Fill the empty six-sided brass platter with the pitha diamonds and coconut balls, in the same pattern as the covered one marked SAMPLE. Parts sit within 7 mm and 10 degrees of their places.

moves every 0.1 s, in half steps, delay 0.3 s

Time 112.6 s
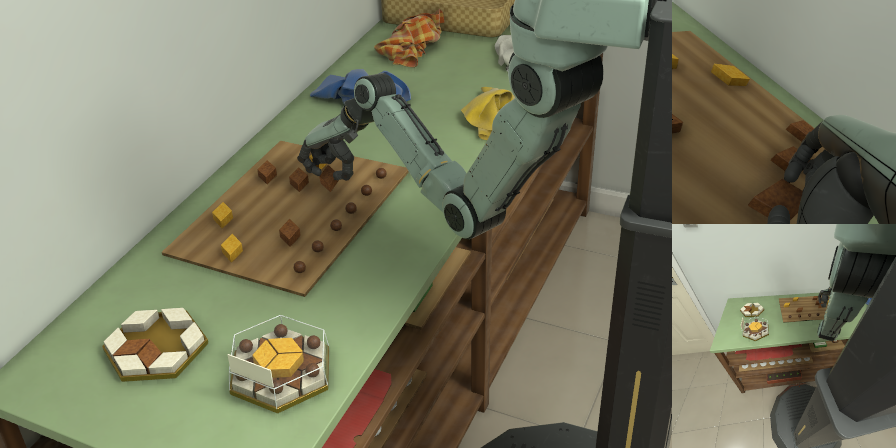C536 R471791700500600500412500548017t523530629i523581630m508552579r487550570e544765624

R447498410499478498500
R445498411497480499500
R446500413498480501500
R445500411498478501500
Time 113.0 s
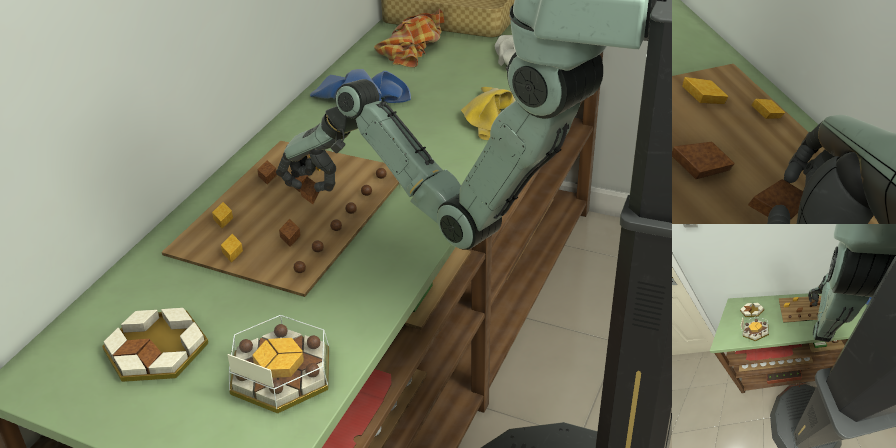C536 R459786681500600501406500533017t523531629i523580630m508553578r487550570e541766618

R447500410498480501500
R445500411498480501500
R445500411498480501500t500504499i500496499
R445500411500480500500
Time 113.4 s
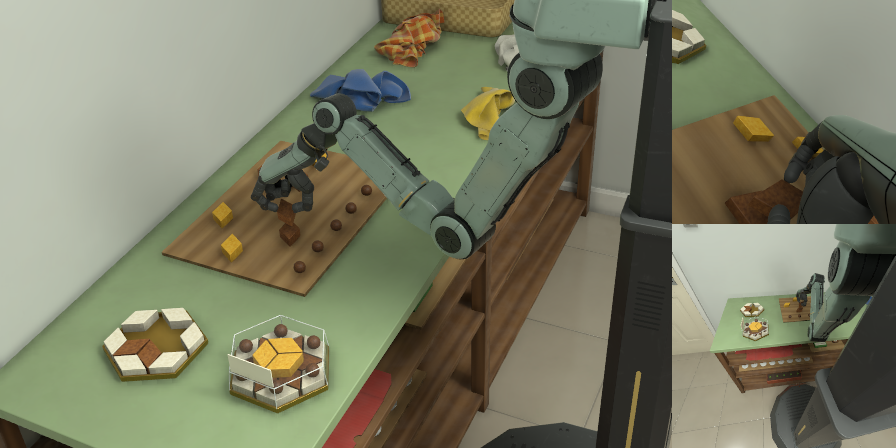C536 R447786661500600500402500518016t523531629i523580630m508553578r487550569e537767612

R447500410500480500500
R447498410498478501500
R446498413498478501500
R445500411498480501500
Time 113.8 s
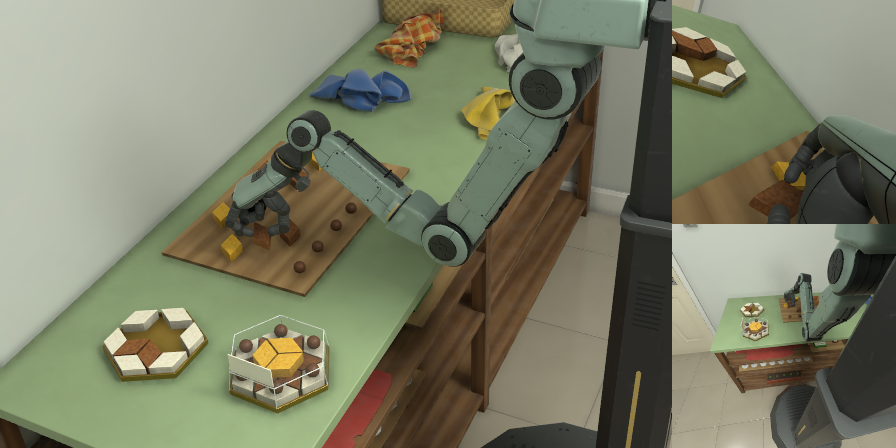C536 R436787644501600501400501504016t523531629i523580631m508553578r487550569e532767607

R447500410498480501500
R445498411499480503500
R446500413499480503500
R446500413498480501500
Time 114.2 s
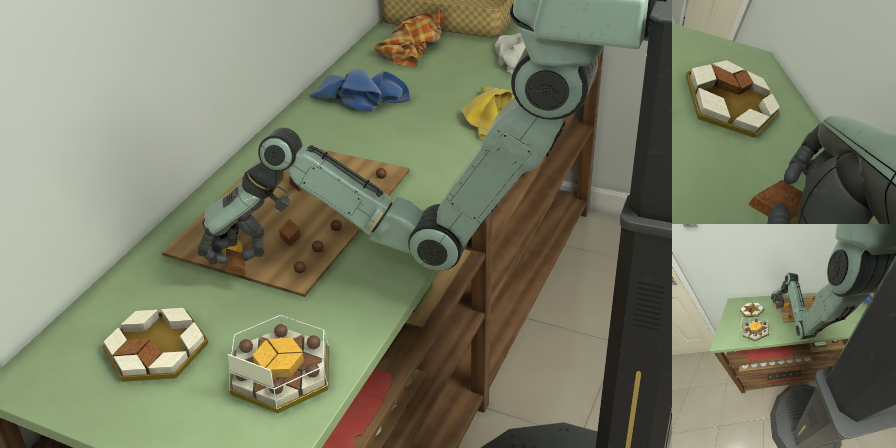C536 R423787621501600500401501486016t523531629i523579631m508553578r487550569e525765602

R446500413498480501500
R447502410499480503500
R448504412499480503500
R453508421498480501500
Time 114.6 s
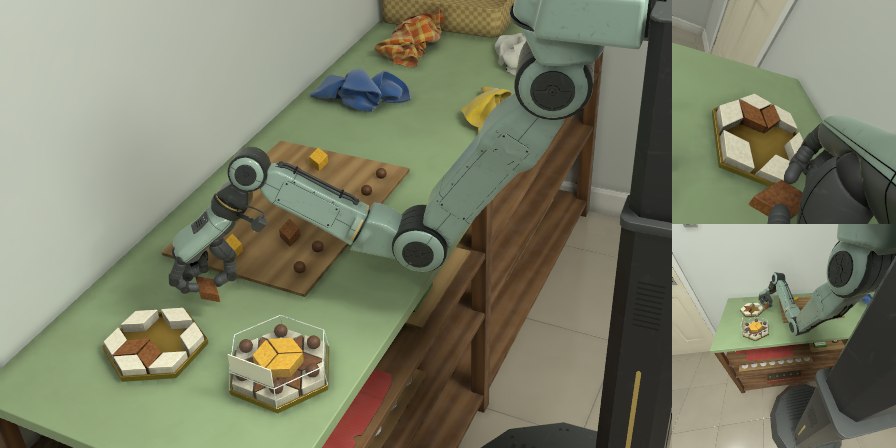C536 R412787603501600500404501473016t523531629i523579631m508553578r487550569e517761597

R460510435498480501500
R471512454499484503500
R479512470499488503500
hold
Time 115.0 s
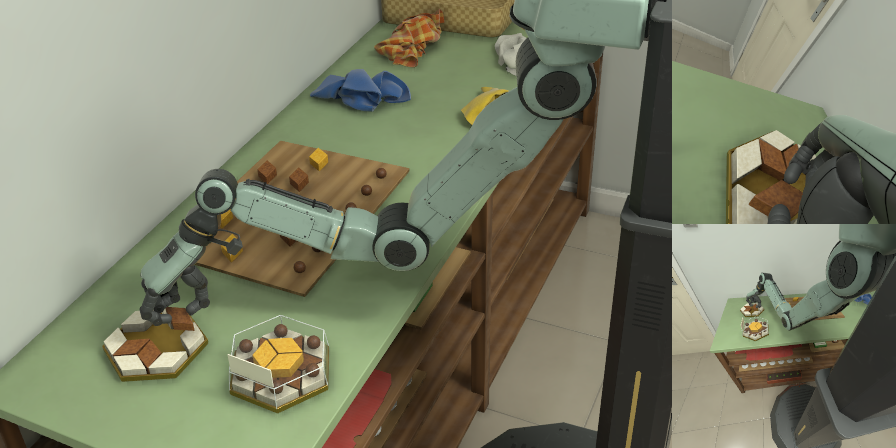C536 R400788582501600500410501456015t523532629i523579631m508553578r487550569e507755591

R497500499
R501500502
hold
hold
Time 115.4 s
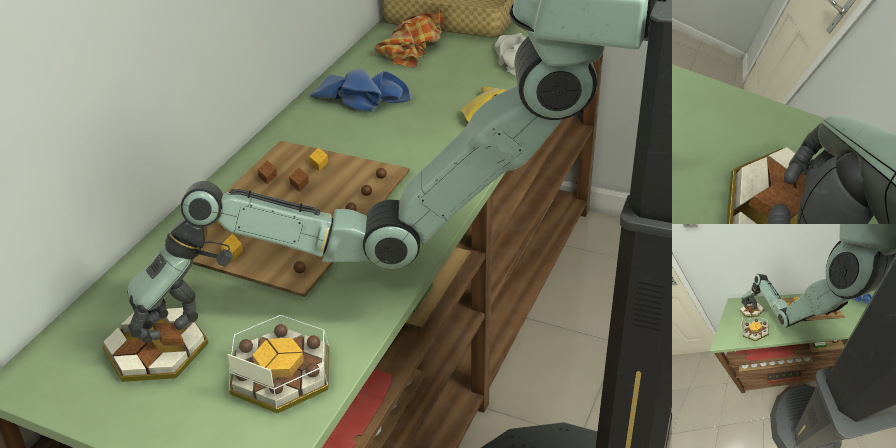C536 R396790576500600500414500449015t523532629i523579631m508553578r487551569e503752589

R500500500
R499500503
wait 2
R501500502
hold
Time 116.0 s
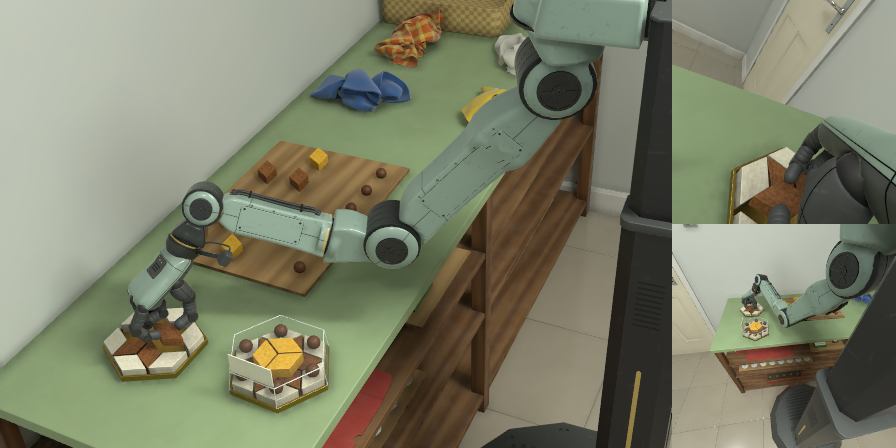C536 R396790577500600500414500449015t523532629i523579631m508553578r487550569e503752589

hold
R499506498
R498512496
R498514496
R497516499
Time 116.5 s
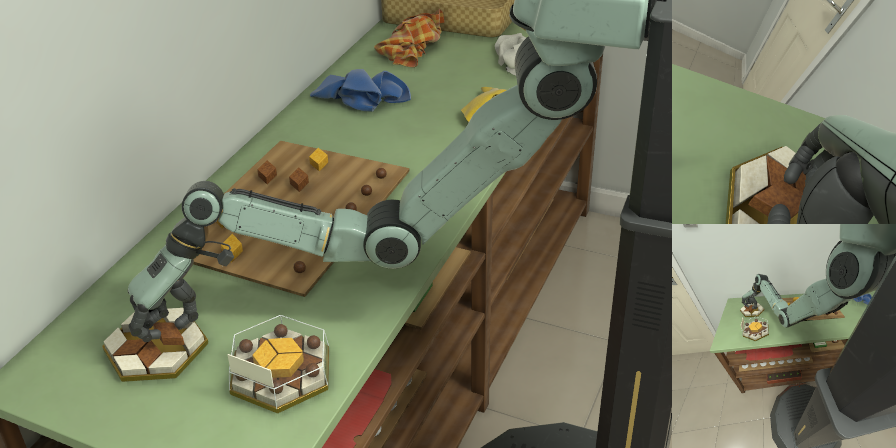C536 R396790577500600500414500450015t523532629i523579631m508553578r487550569e503752589

R500520500
R503524501
R502520499
R502512499
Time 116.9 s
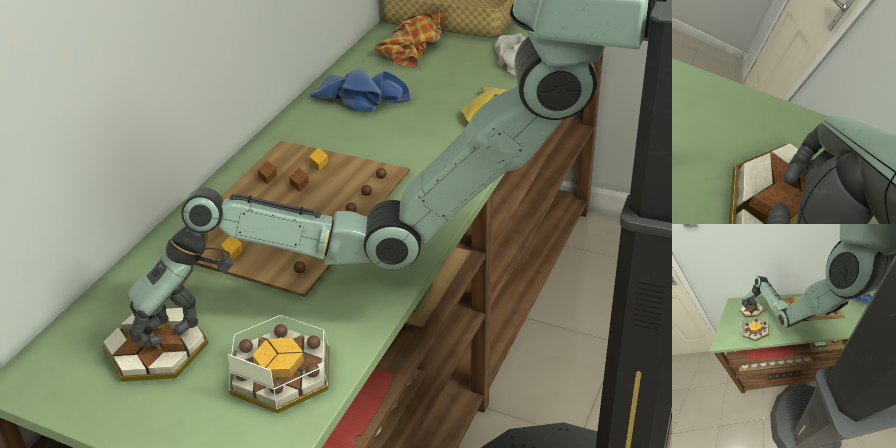C536 R395794577500600500414500449015t523532629i523579631m508553578r487550569e503752589

hold
hold
hold
Rt500502499i500498499
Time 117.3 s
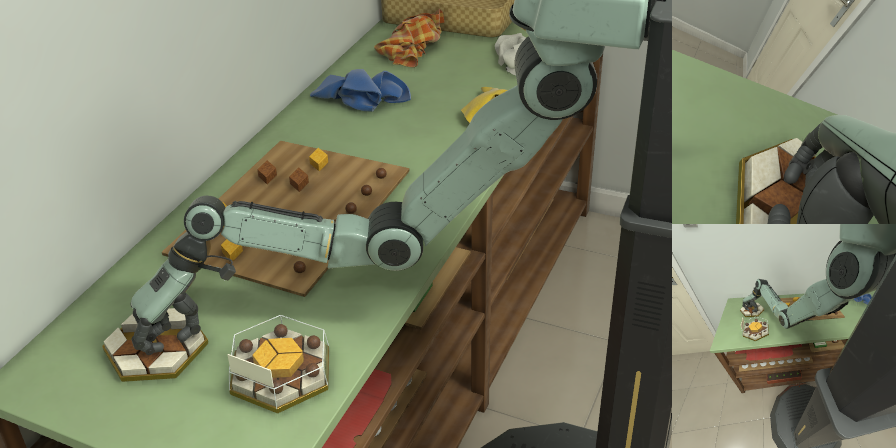C536 R396798576500600500414500450015t523532629i523579631m508553578r487550569e504753589

Rt501500500i500499500
Rt500499500i500501500
hold
Rt500498500i500502500
Rt499495500i499505500m500499505r500499504
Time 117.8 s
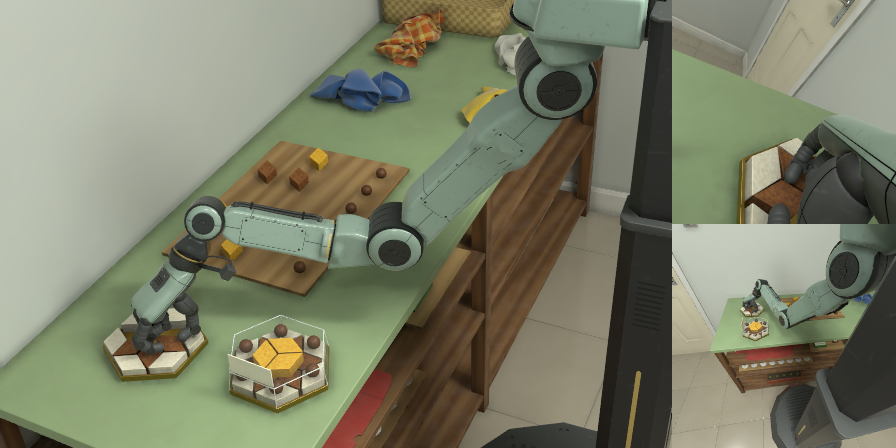C536 R396798576500600500414500450015t523532629i523579631m508553578r487550569e504753589

Rt499494500i499507500m500500507r500499506
Rt499496500m500500507r500499507
Rm500500506r500499506
hold
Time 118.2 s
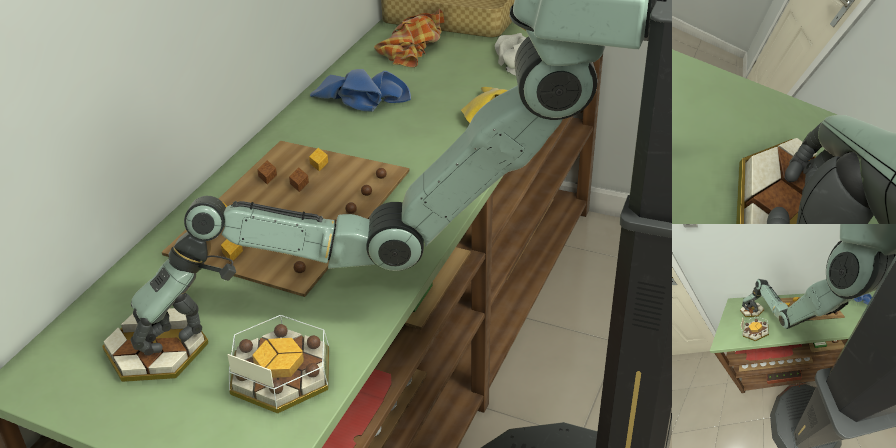C536 R396798576500600500414500450021t523527629i523583631m508552581r487550572e504753589

R500498500m500500503
R500494500
R500486500
R500480500
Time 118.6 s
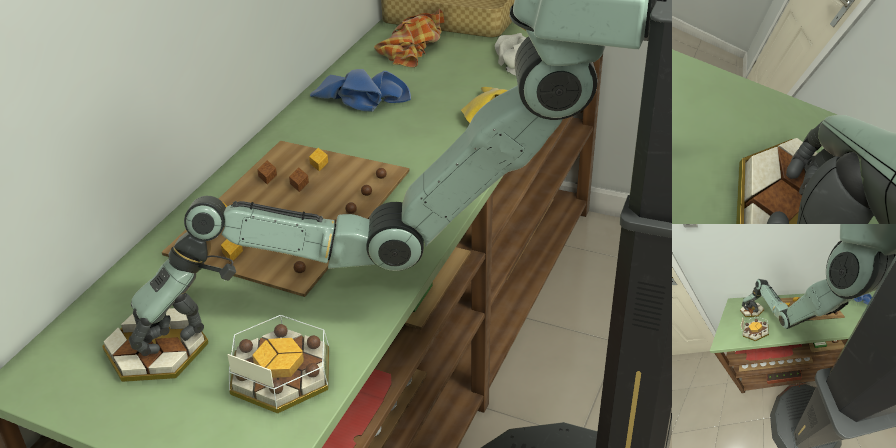C536 R396798576500600500414500450026t522525629i522587631m508552588r487548579e504753589

R507476512
R521474534r500500501
R538478557
R549486574
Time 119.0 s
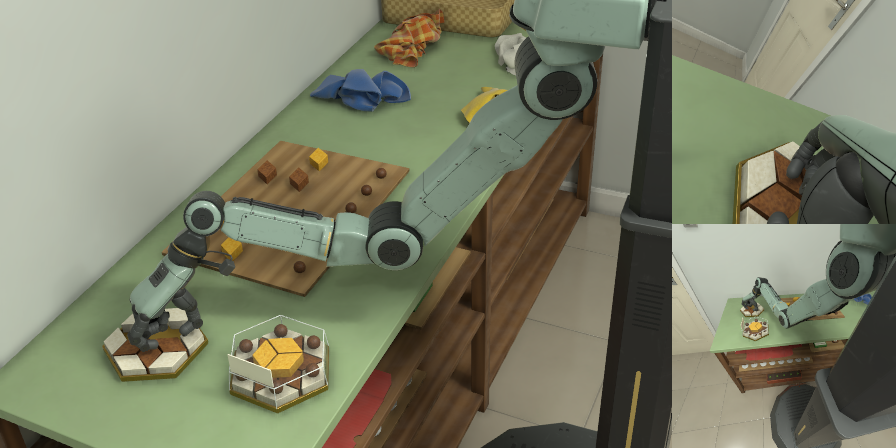C536 R396795577500600500414500449026t522525629i522587631m508553590r487548579e504753589

R554492582
R555496586
R555498586
R555500586
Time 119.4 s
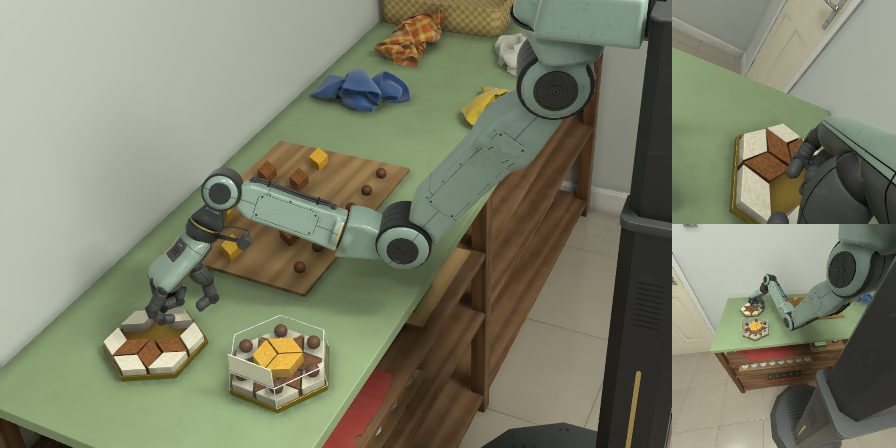C536 R405790590499600500414499450026t522525629i522587631m508553590r487548580e509756594

R556502588
R556500588
R555500589
R557502589501498497500
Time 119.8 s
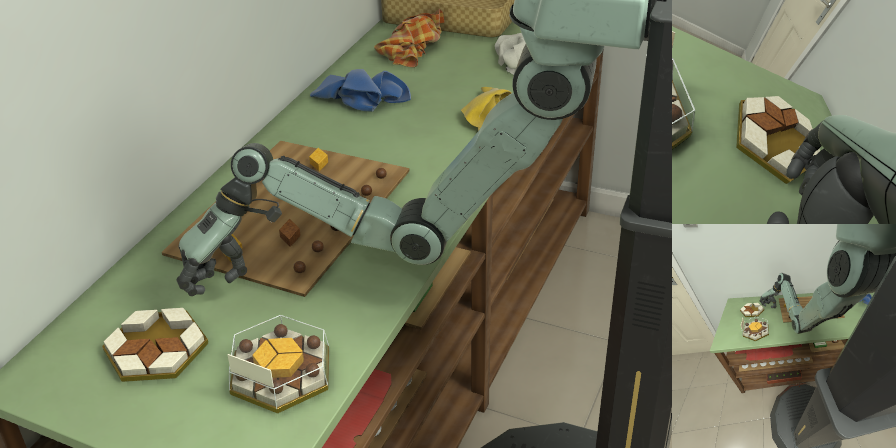C536 R415790607499600500414499450026t522525629i522587631m508553590r487548580e517760601

R556500588
R554498587
R554500587
R556500588
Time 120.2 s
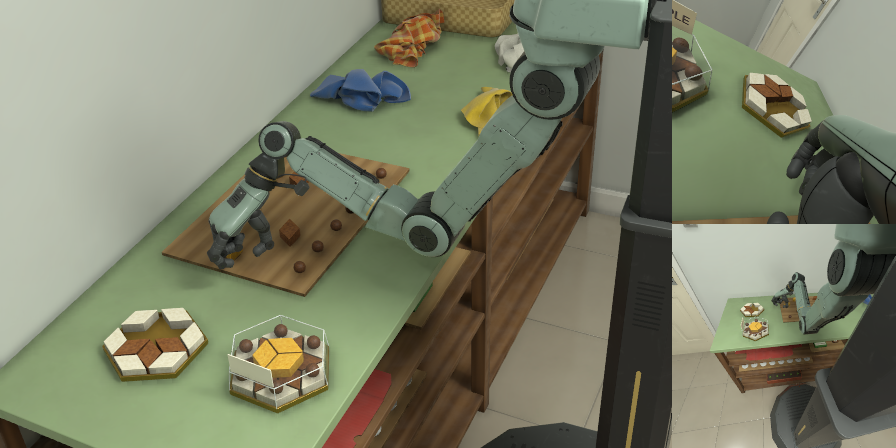C536 R429790629499600500414499449026t522525629i522587631m508553590r487548580e523762609

R553500581
R546500573
R536500558
R526500540
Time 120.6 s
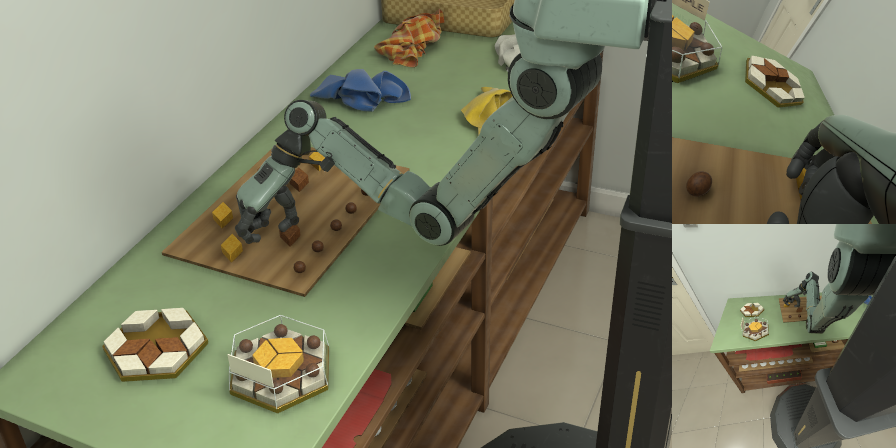C536 R442789648500600500414500449026t522525629i522587631m508553590r487548580e528762617

R515500524
hold
R501500502
hold
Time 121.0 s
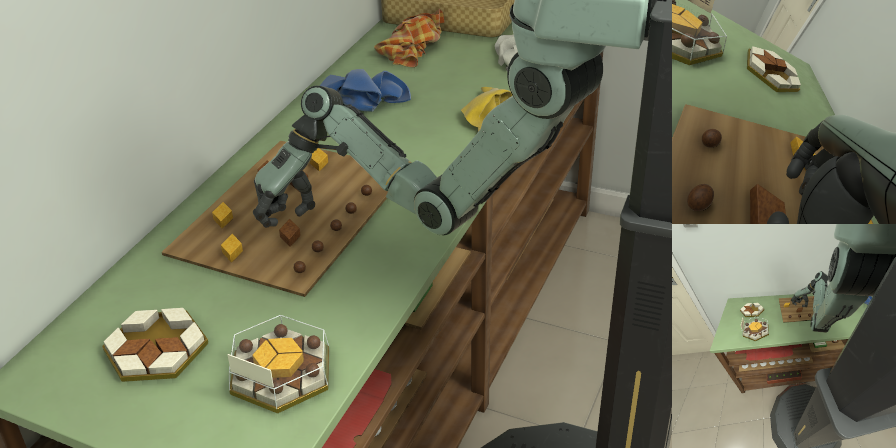C536 R449789660500600500414500449026t522525629i522587631m508553590r487548580e530760623

hold
R500498500500498500500
R500502500
R498516501
R497530499
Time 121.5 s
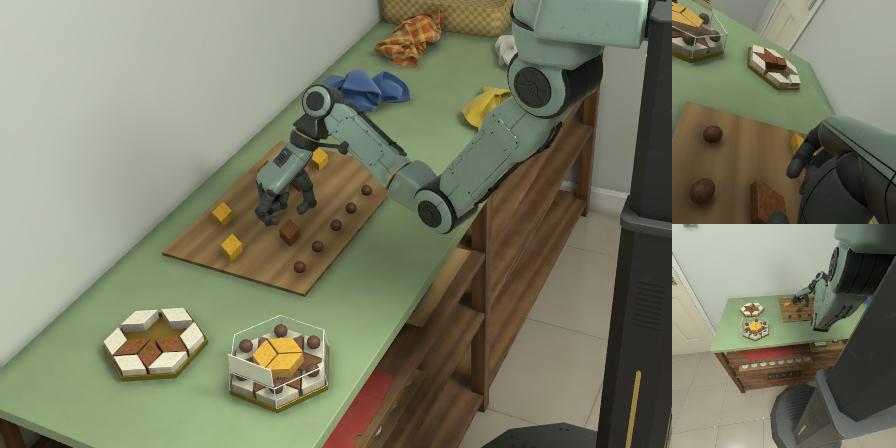C536 R449790661500600500414500449026t522525629i522587631m508553590r487548580e530760623

R497536499500498500500
R499534498
R500522500
R500512500
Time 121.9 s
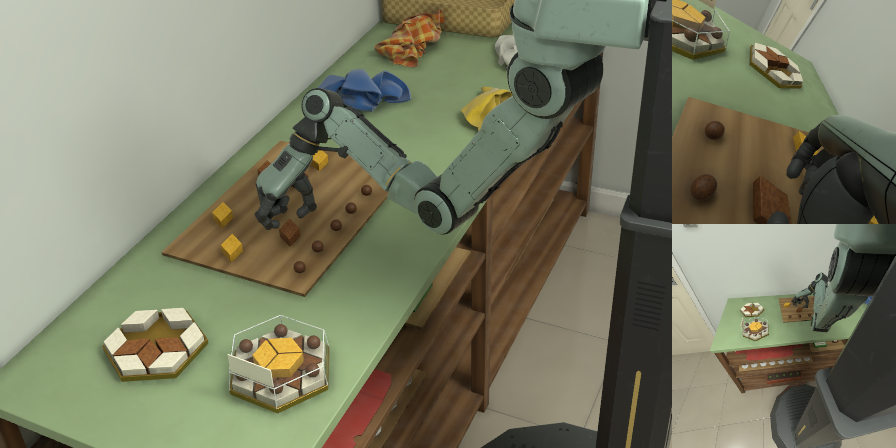C536 R449793661500600500415500448026t522525629i522587631m508553590r487548580e530760623

hold
hold
hold
hold
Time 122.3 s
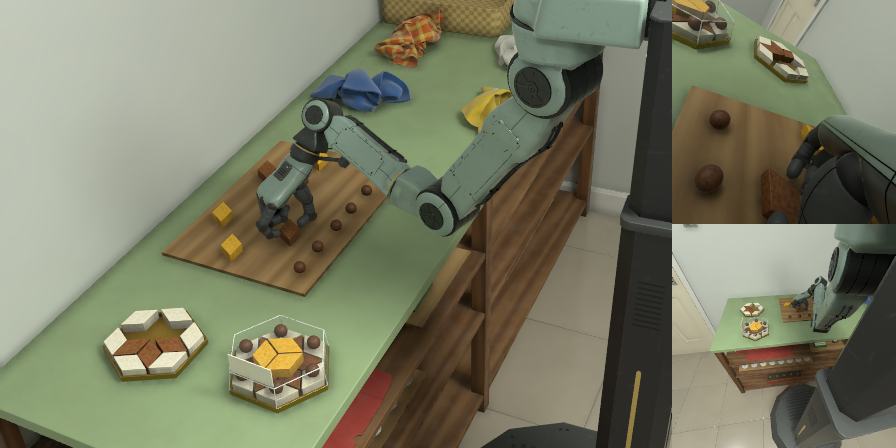C536 R449798661500600500415500447026t522525629i522587631m508553590r487548580e531761622

Rt500502500i500498500
Rt500505500i501495500
R501500502t500505500i501495500
Rt500504500i501495500
R500500500t500498500i500499500
Rt500500499i500497499m500500498r500500498
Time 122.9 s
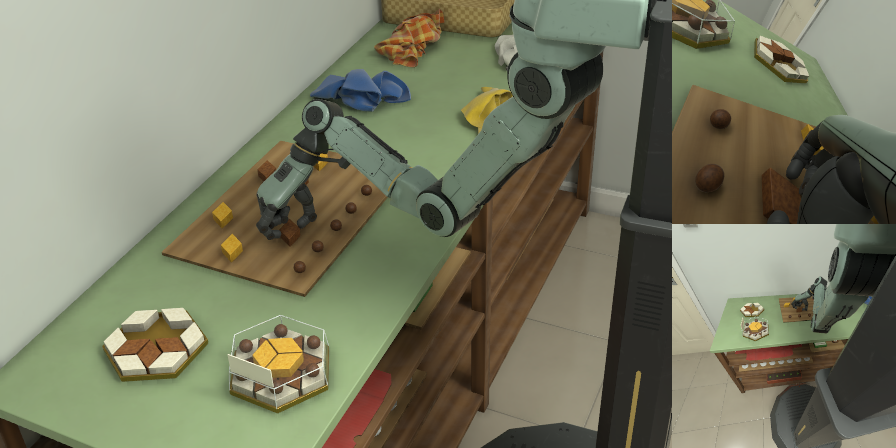C536 R449798660500600500415500447023t522527629i522585631m508553590r487548580e531761622

Rt500502499i500497498m500499496r500500496
Rt501504499i501496499
Rt501504499m500500496r500500496
R500492500m500500496r500500497
R500484500i500496499m500500496r500500497
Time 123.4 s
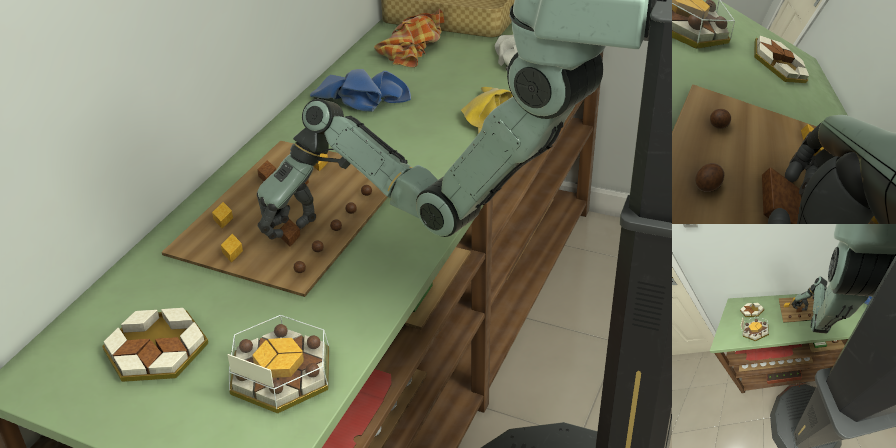C536 R449798661500600500415500447020t522528629i523582630m508552587r487549578e531761622

R499472498t500504499m500500496r500500497
R497464495500502500500
R484462479500508500500t500503499i501496499m500501497r500501498
R468464458500518500500
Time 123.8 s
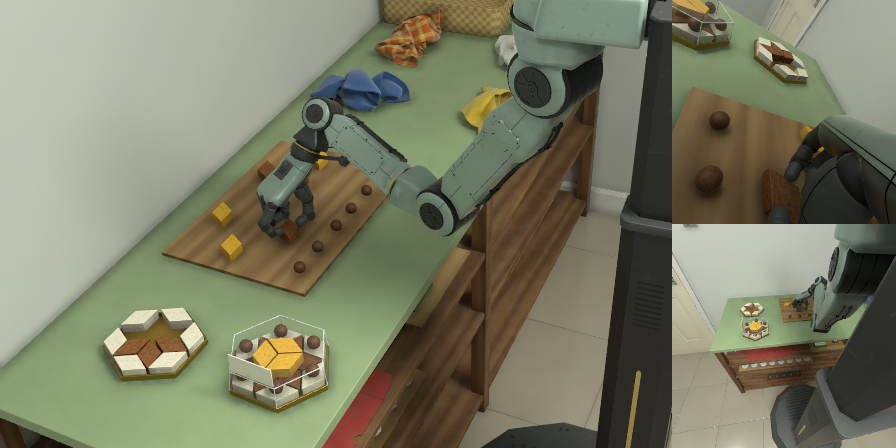C536 R449797661500600500415500447018t523530629i523581631m508552582r487549573e531761622

R453474434500526500500r500501498
R444484421500532500500
R437492416500532500500
R436496414501532502500
